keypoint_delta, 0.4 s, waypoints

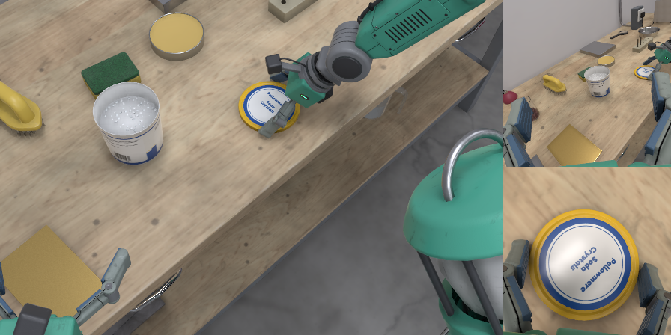R 39 901 660, -58 81 10, 17 0 98, 109. L -202 596 238, -4 17 98, 100 0 4, 116. Camera 1810, 1 86 50, 100 -1 0

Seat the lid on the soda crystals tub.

R500484500503500515497500484 L500500500500500500500500500
